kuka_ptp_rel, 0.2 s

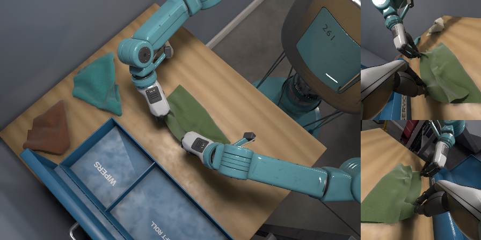R joints 66 23 -45 57 80 -79 -59, 593 -162 914, 0 -1 -100, 20 98 -1, 0, tips 15 42 125, 24 53 126, 4 43 124. L joints 76 13 -74 65 80 -57 -22, 573 -11 914, 0 1 -100, -39 92 1, 0, tips 13 -40 125, 17 -51 125, 4 -44 124. Torso joints 317. Base. Camera 713 104 1773, -17 -24 -96, -82 57 1

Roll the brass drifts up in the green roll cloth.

R: PTP_REL {A1 -0.42, A2 0.99, A3 0.21, A4 2.53, A5 0.05, A6 -0.52, A7 1.52}
L: PTP_REL {A1 0.25, A2 0.80, A3 0.04, A4 1.98, A5 -0.39, A6 -0.49, A7 1.44}
L: GRIP(0.1)
